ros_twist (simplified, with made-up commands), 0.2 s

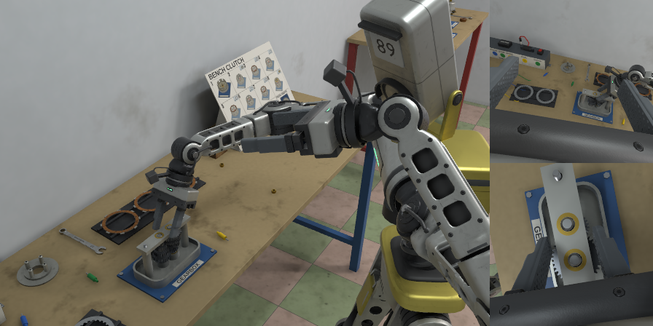R 607 -25 119, 25 43 -87, 87 -50 0, 46. L 344 260 570, 90 -31 -29, -36 -93 -11, 110. Base. Camera 319 958 956, 7 -84 -54, -100 -8 -1

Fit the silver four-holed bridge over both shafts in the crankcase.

right_twist: {linear: {x: 0.000, y: 0.000, z: 0.000}, angular: {x: 0.00, y: 0.00, z: -0.02}}
right_gripper: {position: 0.054}
left_twist: {linear: {x: 0.000, y: 0.000, z: 0.000}, angular: {x: 0.00, y: 0.00, z: 0.00}}
left_gripper: {position: 0.110}
cmd_vel: {linear: {x: 0.000, y: 0.000}, angular: {z: 0.00}}
